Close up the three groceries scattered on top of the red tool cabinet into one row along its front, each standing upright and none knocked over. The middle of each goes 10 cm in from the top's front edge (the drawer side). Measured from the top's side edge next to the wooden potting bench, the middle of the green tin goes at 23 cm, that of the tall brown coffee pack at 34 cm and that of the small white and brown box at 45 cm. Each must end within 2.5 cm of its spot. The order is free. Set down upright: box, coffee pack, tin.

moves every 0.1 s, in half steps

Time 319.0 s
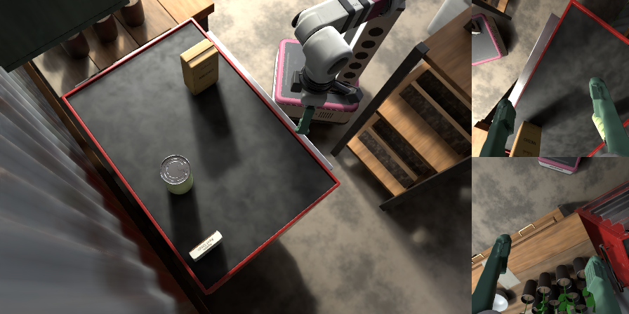C571 R490692524500600500488500401100e539656554 L547702349500600500489500401100e588651396

hold
L490502507500496500500
L473506518501490502500
L455510530500486504500
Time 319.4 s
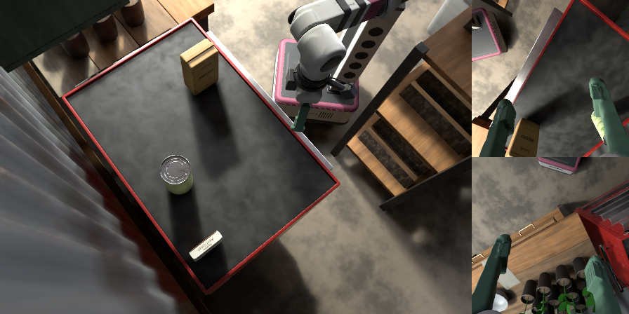C571 R490692524500600500488500401100e539656554 L543703352499600500494500400100e587653396

L440514540500480504500
L429516550500476504500
L421516557499474507500
L419516562497472508500
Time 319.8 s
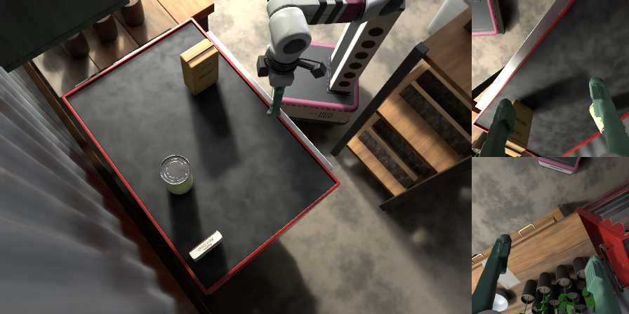C571 R490692524500600500488500401100e539656554 L527706363495600499512499401100e584661395

L419516565496470509500
L419516566497470511500
L423514569497470513500
L426514570496470513500
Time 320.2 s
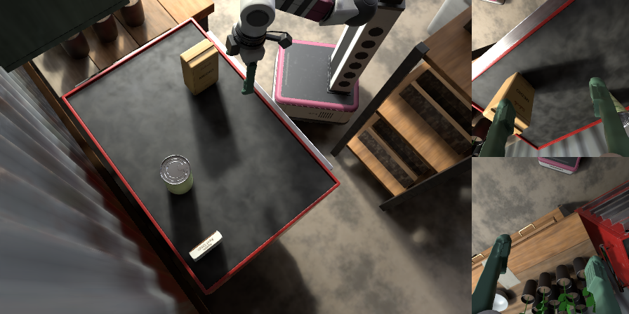C571 R490692524500600500488500401100e539656554 L510709378488599493535498406100e574673398

L427514572496470513500
L431514572496470513500
R501500502 L437514571496470513500
L449514562496474513500
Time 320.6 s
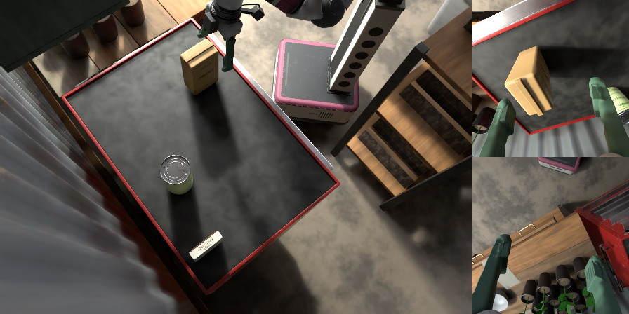C571 R490692524500600500489500401100e539656554 L495713394481597486556499417100e561687407

L461512551496480509500
L477508534498486505500
L491504514
hold
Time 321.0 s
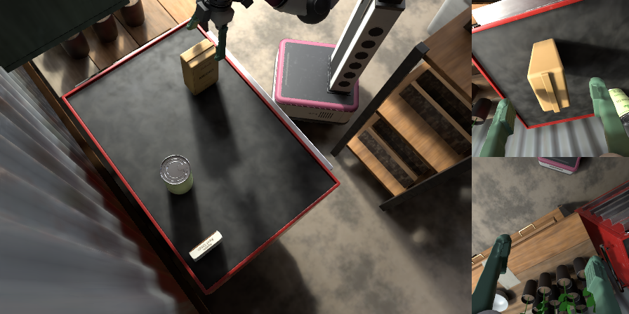C571 R490692524500600500488500401100e539656554 L490714400479596483563500422100e555693414

hold
L502500499
hold
L501504502
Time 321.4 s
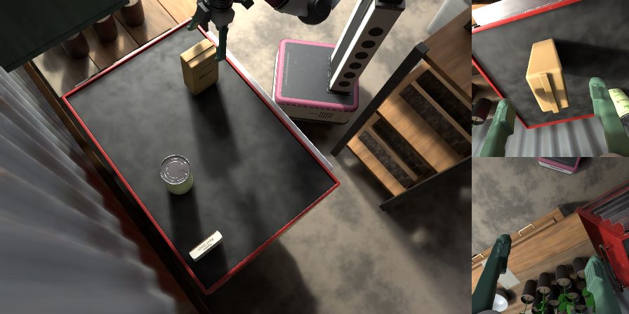C571 R490692524500600500489500401100e539656554 L491714399478596483563500422100e556693414

L498518501503500494500
L496530500506502490500
L496534500507502492500
L498532501507500492500
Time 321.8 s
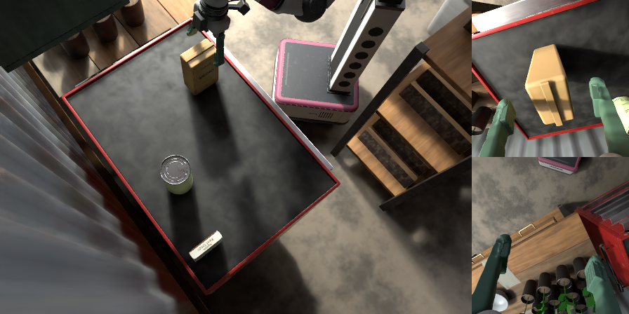C571 R490692524500600500488500401100e539656554 L490721399484598488562500422100e553694416

L501526502505500493500
L500518504504502495500
hold
hold
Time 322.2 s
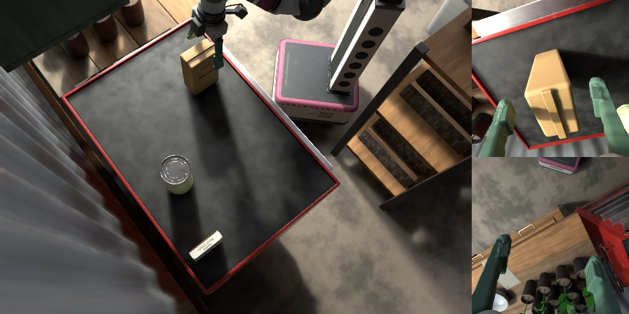C571 R490692524500600500488500401100e539656554 L490724400487599491561500421100e552695418

L502500499500500500460
L502500499499500498460
L500500500500500500460
L500500500500500500460
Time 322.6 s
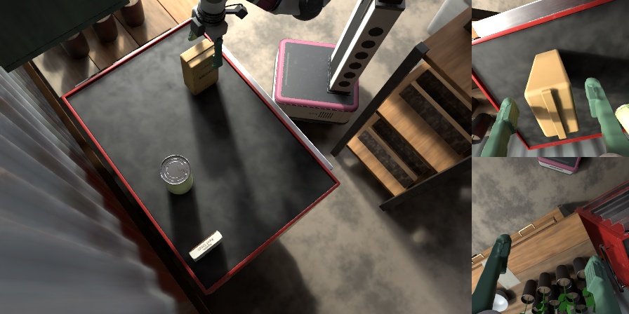C571 R490692524500600500488500401100e539656554 L490724400488599491561500421086e552695418

L500500500500500500460
L500498500500500500460
L500498500500500500460
L500500500498500501460
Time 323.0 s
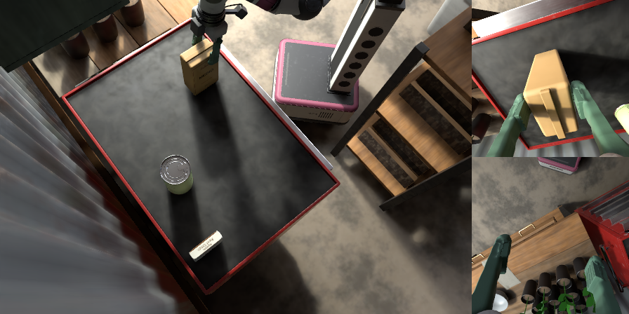C571 R490692524500600500488500401100e539656554 L490724400488599491561500421055e551695418

L501500502500500500460
L501500502500500500490
L500500500500500500490
L500500500500500500490
hold
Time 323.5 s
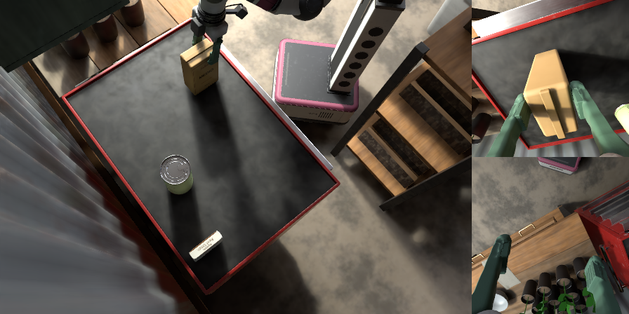C571 R490692524500600500488500401100e539656554 L490724400488599491561500421053e552695418

hold
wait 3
L499494498500508500500
L500488496497516499500
L500478491497526499500
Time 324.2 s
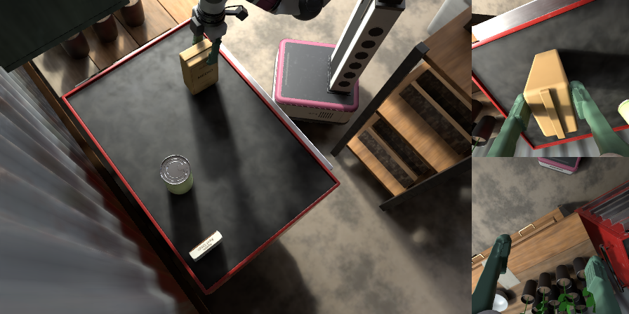C571 R489692524500600500488500401100e539656554 L490723399488599491554499416053e552694418

L503470487496534500500
L506462477494540501500
L507460465491546500500
L508464455486548498500
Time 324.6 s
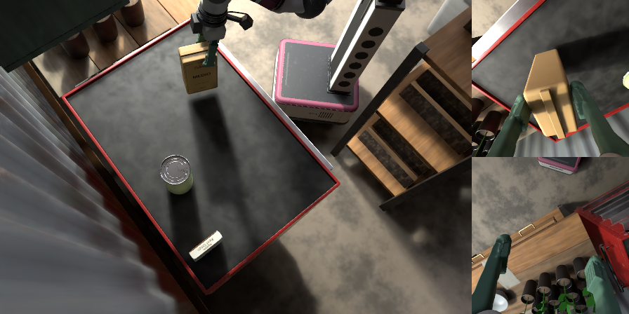C571 R490692524500600500488500401100e539656554 L490716393485598491524494403053e552689415

L509466448481546498500
L508466446481546498500
L508466446479544498500
L508466446474544498500
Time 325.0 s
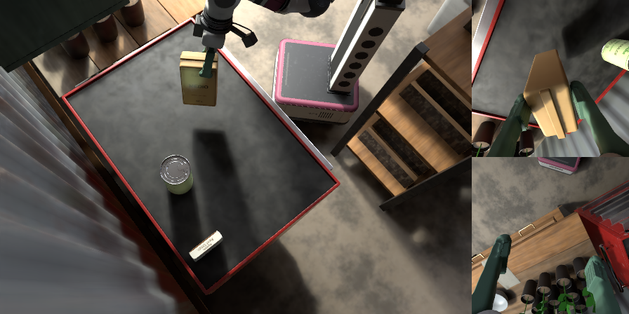C571 R489692524500600500488500401100e539656554 L492709380482597481489479403053e553684412

L508466446472542499500
L508466446470540498500
L506466445467540497500
L502468447467540497500
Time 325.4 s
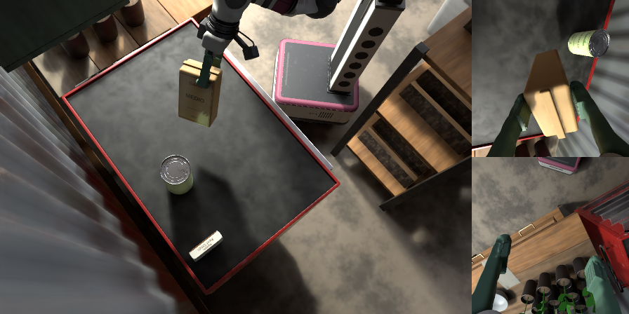C571 R490692524500600500488500401100e539656554 L493702368476591466459459419053e556681409

L501466445466538495500
L499466446466536495500
L500466448466536495500
L498466449465536493500
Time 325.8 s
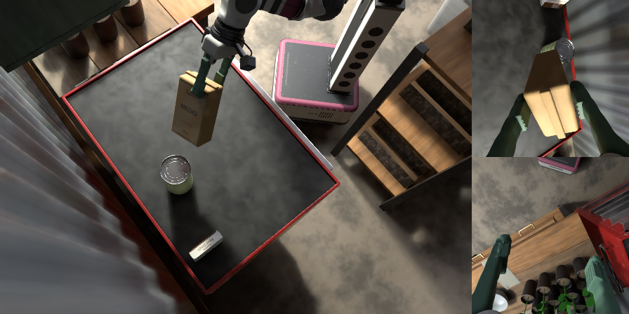C571 R490692524500600500488500401100e539656554 L493696355468582452437444446053e559680406

L498466449464534492500
L498468449464534492500
L497472450462534492500
L498474449461532491500
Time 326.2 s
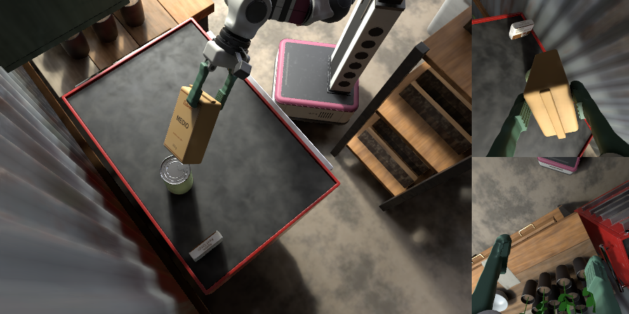C571 R490692524500600500488500401100e539656554 L492690343459569440423439482053e562679404

L498476449463532490500
L499478451463532490500
L498480454461532491500
L499482455460530489500
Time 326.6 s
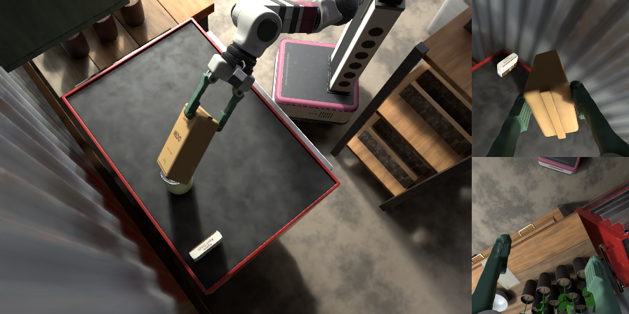C571 R490692524500600500488500401100e539656554 L491686332449555434418446519053e566678402

L502480456460530489500
L503482458460530489500
L505482461459528490500
L506482463457526491500
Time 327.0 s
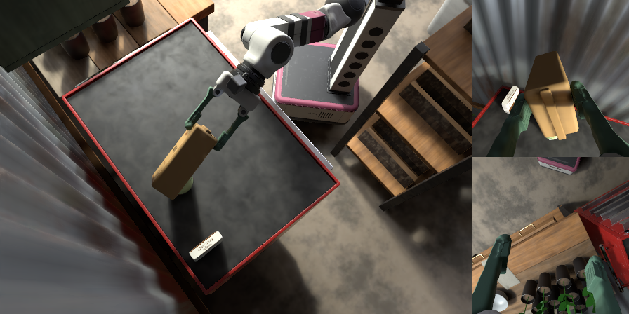C571 R490692524500600500488500401100e539656554 L491683322438540432422465551054e569678401

L508484467460524492500
L509486473461522493500
L510486479462518492500
L510488484468514494500
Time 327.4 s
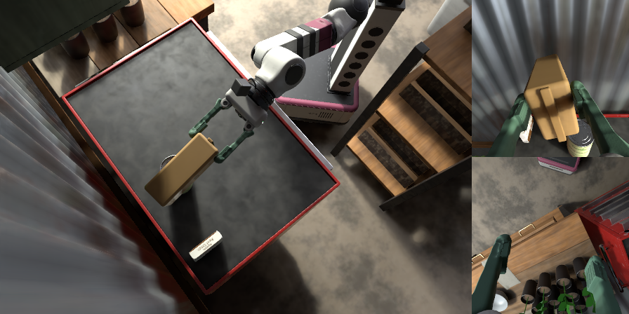C571 R490692524500600500488500401100e539656554 L493681316429525434430487570054e571678400

L509488486471512497500
L507490492477508499500
L506492495482504500500
hold
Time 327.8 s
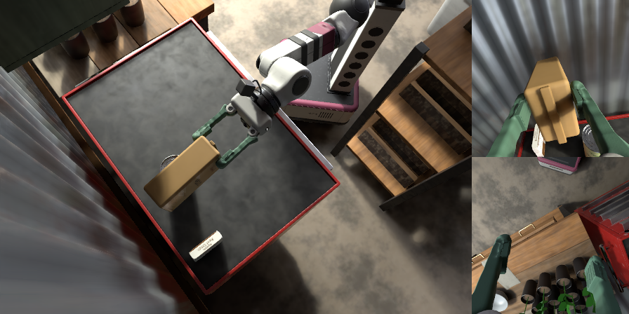C571 R490692524500600500488500401100e539656554 L494680314426516435434500575053e572679400

hold
L502496504498500501500
L502494504
hold
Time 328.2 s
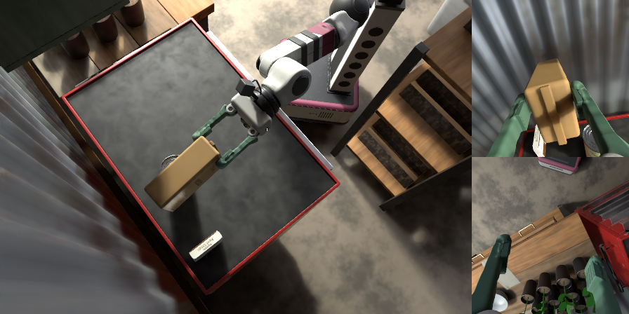C571 R490692524500600500488500401100e539656554 L494680314426516435434500575053e572679400

R502504504 L501500502
R502512504e500512500 L501510502e498512501
R501524502e502522499 L501520502e500524500
R501532502e500532500 L501528502e500532500
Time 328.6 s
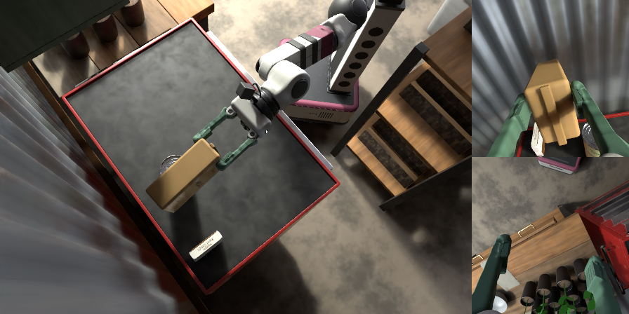C571 R490696524500600500488500401100e539659554 L494684314426516435434500575053e572682400

R501538502e498542501 L501536502e500536500
R501540502e498542501 L501536502e500536500
R504536503e500538500 L503532501e500534500
R504530503e500532500 L502526504e501534497
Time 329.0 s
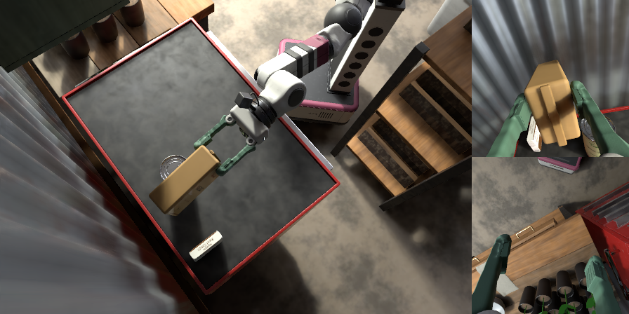C571 R490705524500600500488500401100e538668554 L494693314426516435434500575053e572690400

R502532504e500532500 L502528504e500534500
R502530504e500530500 L503526501e500530500
R501530502e500530500 L501526502e500530500
R501528502e500530500 L501524502e500530500
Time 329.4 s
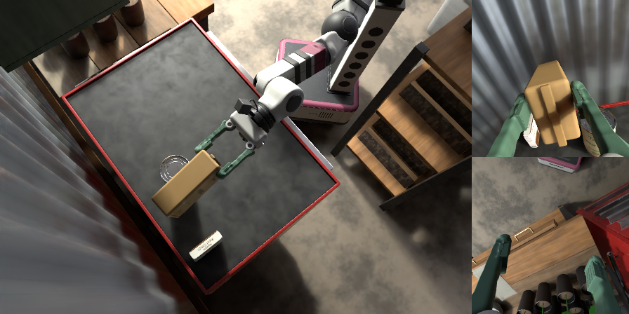C571 R489712524500600500488500401100e538675554 L494699314426516435434500575053e572697400

R502530504e500532500 L501528502e500532500
R502530504e500532500 L501526502e500532500
R504532503e500532500 L501528502e500534500
R503532501e500534500 L503530501e502536499
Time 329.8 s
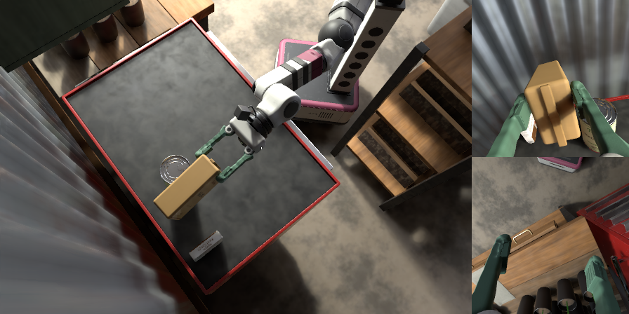C571 R490719524500600500488500401100e538683554 L494707314426516435434500575053e572704400

R501534502e500536500 L503532501e502536499
R501536502e500536500 L501530502e500534500
R502532504e500532500 L502528504e500534500
R502528504e500530500 L502524504e502532499
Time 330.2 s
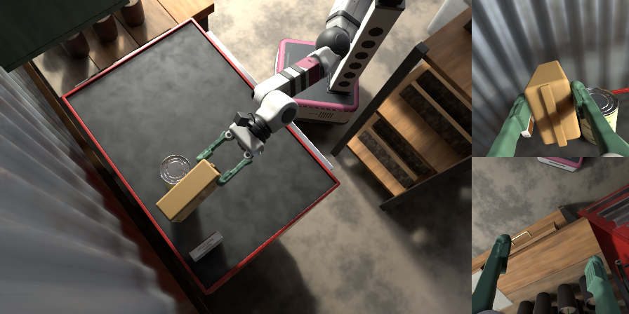C571 R490727524500600500488500401100e538690554 L494714314426516434434500575053e572712400

R502530504e500532500 L501526502e500532500
R501534502e500534500 L501530502e498534501
R501530502e500530500 L501528502e500532500
R501530502e500530500 L501526502e500530500
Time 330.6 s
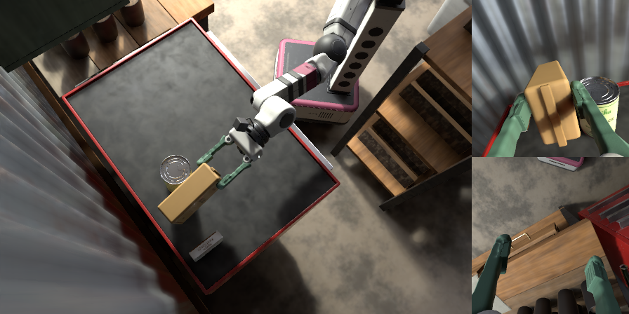C571 R489734524500600500488500401100e538697554 L494721314426516435434500575053e572719400

R504528503e500530500 L503524501e500530500
R504530503e500532500 L503528501e500532500
R501530502e500532500 L501526502e500532500
R501532502e500532500 L501526502e500532500
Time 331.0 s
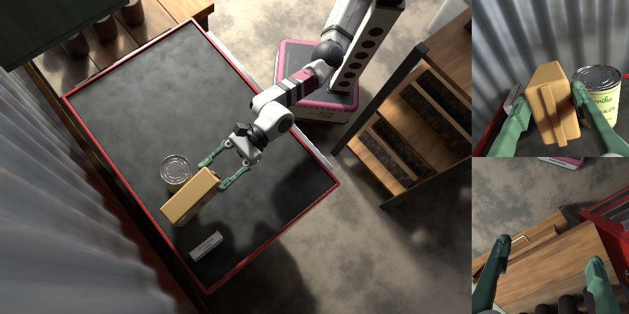C571 R490741524500600500488500401100e538704554 L494728314426516435434500575053e572726400

R501532502e500534500 L501528502e500534500
R502532504e500532500 L501530502e500534500
R502530504e500532500 L501528502e500532500
R501530502e500532500 L501526502e500532500
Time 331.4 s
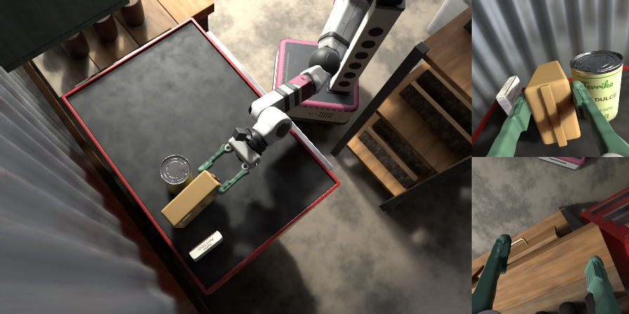C571 R490748524500600500489500401100e538712554 L494735314426515435434500575053e572733400

R501526502e502526499 L501524502e502530499
R501518502e502516499 L501522502e503526496
R500508500 Le504514498
hold
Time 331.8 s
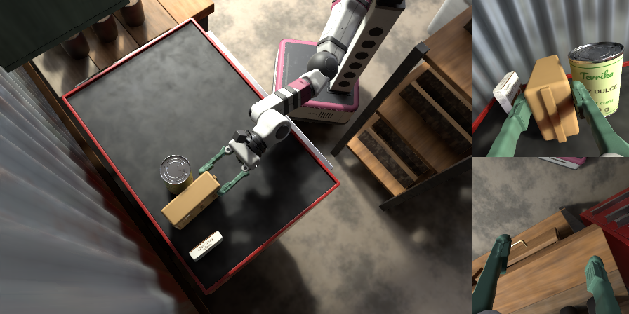C571 R490752524500600500489500401100e539716554 L494738314426515434434500575054e572739400

R500500500
hold
L501500502
hold
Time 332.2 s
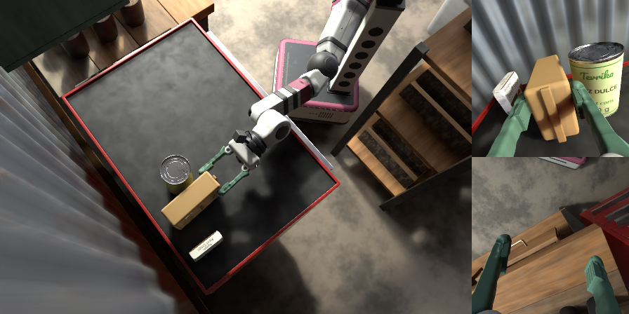C571 R490752524500600500488500401100e539716554 L494738314426515434434500575053e572739400

L497494506
L490488512
L483486520500504500500
L479486529499508503500
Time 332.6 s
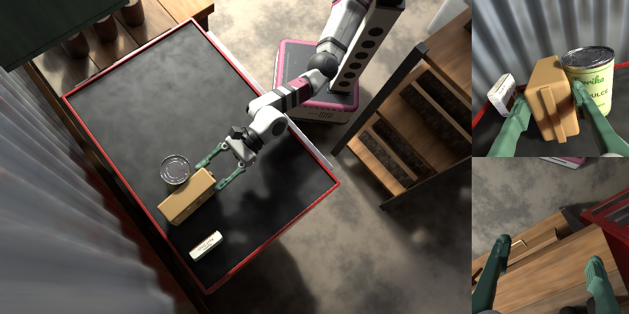C571 R490752524500600500488500401100e539716554 L492737317425516436435500576054e572738400

L474490536497510504500
L469494541499512503500
L468494543498514501500
L469496545498514501500
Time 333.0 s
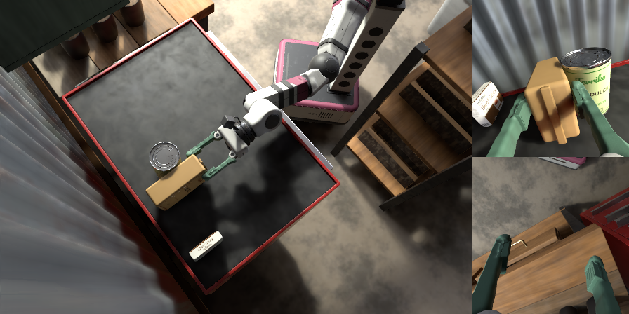C571 R490752524500600500489500401100e539716554 L485737325420516443442500581053e573740399

L473496543499514503500
L474496545499514503500
L474496545498512501500
L474496545498512501500
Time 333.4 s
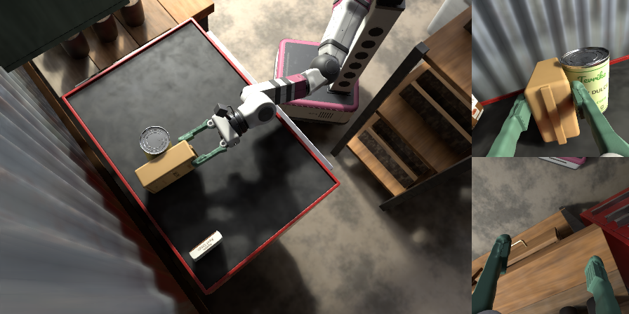C571 R490752524500600500488500401100e539716554 L479737335415516450449500586053e574741399

L476496549501514502500
L477496548499514503500
L479498547498514501500
L479496547498514501500
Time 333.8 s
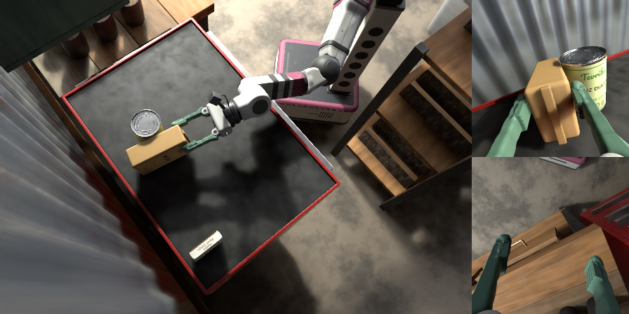C571 R490752524500600500488500401100e539716554 L473736345410515459459500591053e574742399

L482496543500512500500
L484498540501510502500
L490498532499510503500
L493498526498508501500
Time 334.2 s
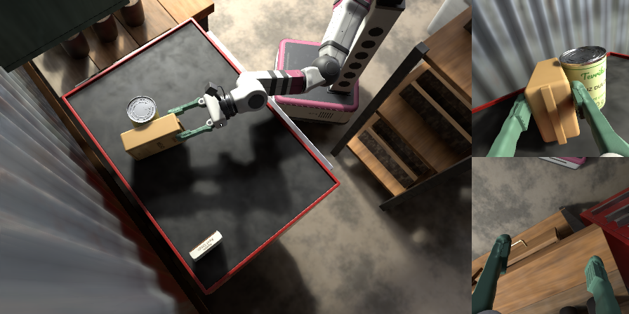C571 R490752524500600500488500401100e539716554 L470737352407515466466500594053e575743399

L498496517500504500500
hold
hold
L509488491500498500500
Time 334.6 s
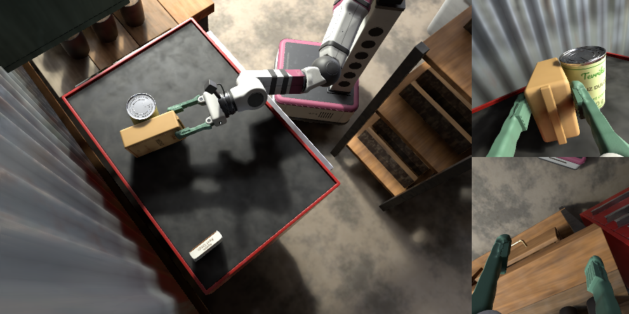C571 R490752524500600500488500401100e539716554 L470736354407516467466500594053e575743399

L518478477500492500500
L529468465499484498500
L541464457498480496500
L549466452499476494500
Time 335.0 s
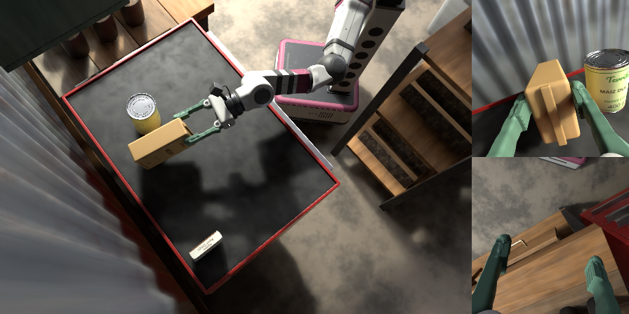C571 R490752524500600500488500401100e539716554 L477731345413519455455501589053e578738397

L557470448502470490500
L559476449502468490500
L559482454501468488500
L561486457501468488500
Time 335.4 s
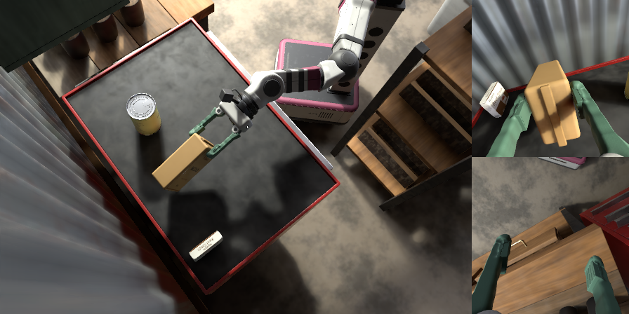C571 R490752524500600500489500401100e539716554 L490726334428528436435505576053e583729395

L562488459501468488500
L563488461499468489500
L566490462499468489500
L568492465499468489500
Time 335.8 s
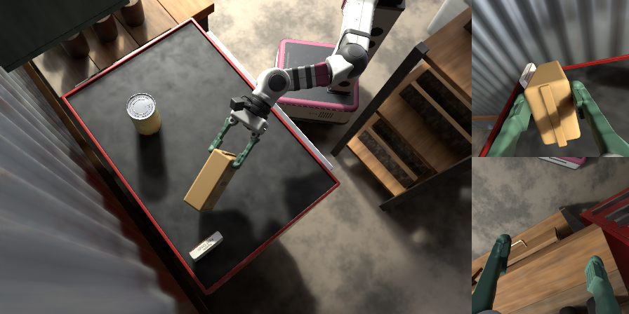C571 R490752524500600500488500401100e539716554 L504725325449534421419511557053e586722395

L569492464500468491500
L574492460498468492500
L575496452495470496500
L562504441491482505500
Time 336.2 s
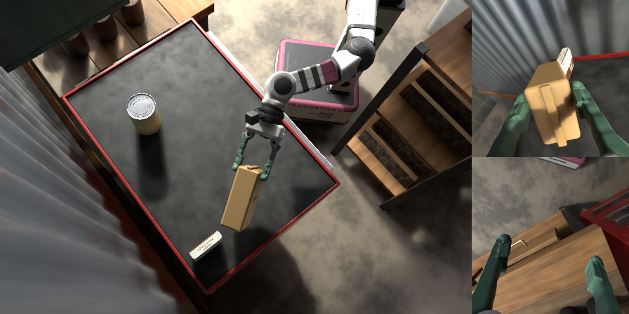C571 R490752524500600500488500401100e539716554 L520725314469534411409516538053e589716395

L547510433490494512500
L526512442490506516500
L507512456490514519500
L501510472491516518500
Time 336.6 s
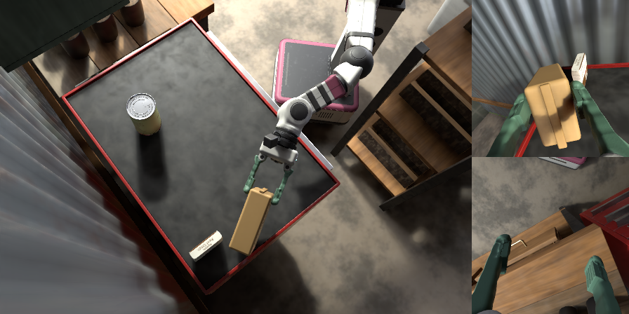C571 R490752524500600500489500401100e539716554 L524728302460525412410506542054e590723394

L500508482492514515500
L501504488495512512500
L500504491496512509500
L501504493495508507500
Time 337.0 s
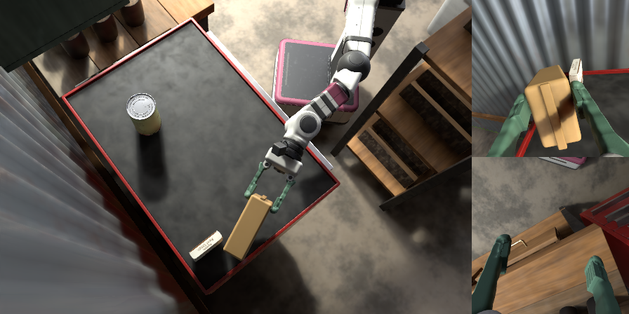C571 R490752524500600500488500401100e539716554 L525730299450518415414501551053e590728394

L500502496497506506500
hold
L501496502498500501500
hold
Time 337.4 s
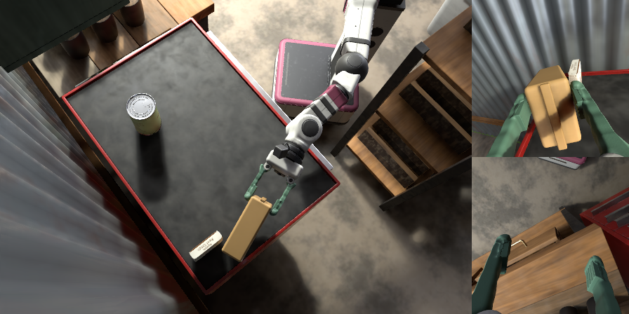C571 R490752524500600500488500401100e539716554 L524731298449517416415500552053e589730394

hold
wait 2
L501492502
L504490503
hold
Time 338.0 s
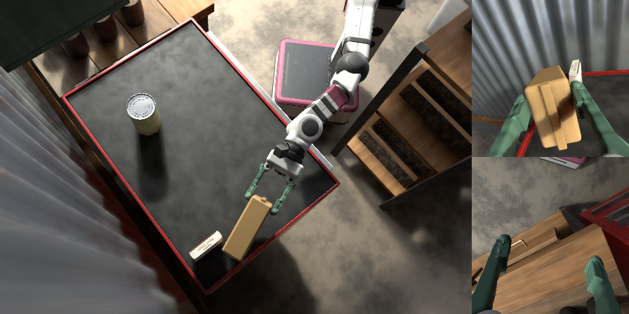C571 R490752524500600500488500401100e539716554 L525730298449517416415500552053e590730394

hold
hold
L495496494496500502500
L486504489498502501500
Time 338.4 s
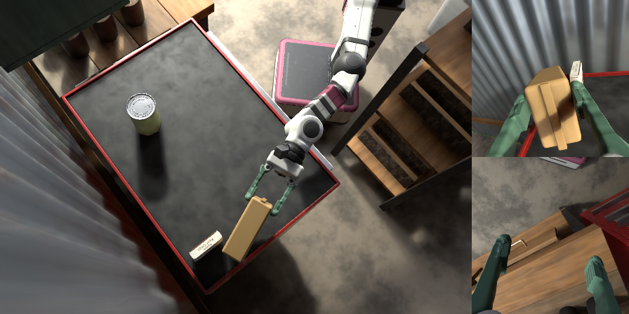C571 R490752524500600500489500401100e539716554 L524730297448516416415500552053e588731394

L481512494
L482512500
L487510509500500500500
L489510517503502496500
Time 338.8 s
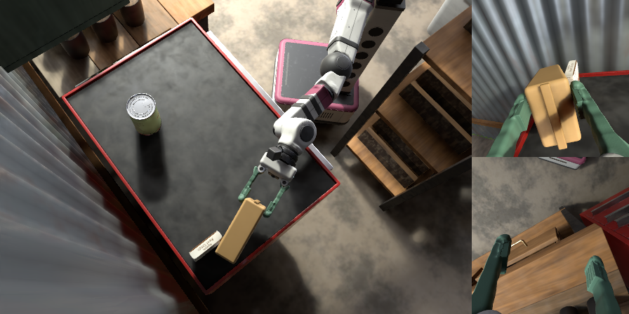C571 R490752524500600500488500401100e539716554 L520733298448516416415500553054e580734396

L490508519504504498500
L491508518
L490506516502504499500
L491504514
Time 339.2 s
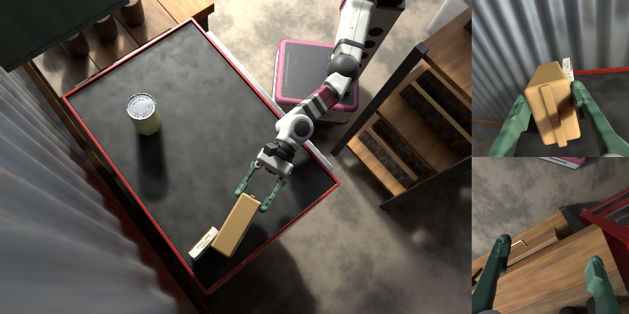C571 R490752524500600500488500401100e539716554 L518734301447517417416500554053e585735395

L498502505
L507504496502502499500
L506512490
L499520489503500496500
